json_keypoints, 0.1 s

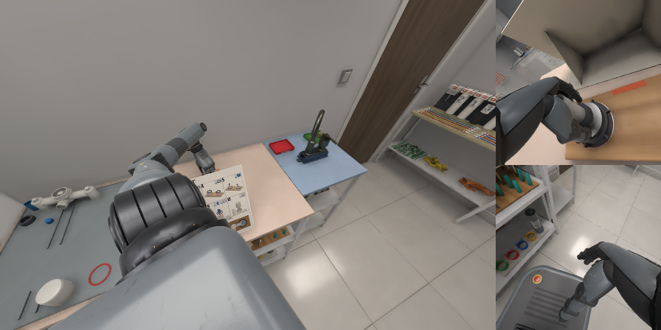R 190 -65 578, -37 37 -85, 90 -9 -43, 96, tips 17 -13 122, 29 106 123, 6 107 125, -18 107 121. L 256 653 906, 0 0 -100, -21 98 0, 55, tips 16 -10 123, 27 -81 124, 6 -82 124, -13 -41 61. Base. Head 54 46. Camera 98 66 1564, 41 56 -72, 81 -59 0
{"right": {"points": [234.7, -109.6, 680.2, 138.1, -59.7, 603.0, 242.4, -69.9, 553.2], "thumb": [16.9, -12.7, 121.9], "index": [29.1, 106.0, 123.5], "middle": [5.6, 107.1, 124.6], "ring": [-18.0, 106.9, 121.0]}, "left": {"points": [256.4, 652.0, 1025.6, 248.5, 689.2, 905.8, 264.2, 615.8, 905.5], "thumb": [16.5, -10.2, 123.5], "index": [26.7, -81.3, 124.3], "middle": [5.6, -82.1, 124.3], "ring": [-13.3, -40.6, 60.7]}, "base": [0.0, 0.0, 0.000], "head": [0.943, 0.800]}

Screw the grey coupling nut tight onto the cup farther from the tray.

{"right": {"points": [234.8, -109.7, 680.2, 138.3, -59.8, 603.0, 242.6, -70.0, 553.2], "thumb": [16.8, -12.7, 121.9], "index": [29.1, 105.9, 123.5], "middle": [5.6, 107.0, 124.6], "ring": [-18.0, 106.8, 121.1]}, "left": {"points": [256.6, 652.0, 1027.4, 233.6, 681.7, 907.3, 281.0, 622.3, 907.6], "thumb": [16.5, -10.4, 123.5], "index": [26.4, -82.9, 124.3], "middle": [5.6, -82.9, 124.3], "ring": [-13.3, -40.6, 65.7]}, "base": [-0.1, 0.0, 0.000], "head": [0.940, 0.799]}
